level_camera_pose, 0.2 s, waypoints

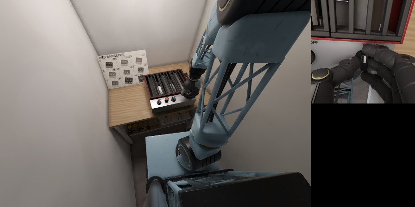R 259 657 500, 8 100 2, 96 -8 27, 10, tips 0 -16 175, 30 7 176, 0 17 179, -30 6 175. Base. Camera 794, 0 84 54, 100 0 0
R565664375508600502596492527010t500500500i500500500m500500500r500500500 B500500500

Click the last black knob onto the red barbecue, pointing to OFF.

R565664375508600502596492527026t500490500i500514501m500508500r500514501 B501500500
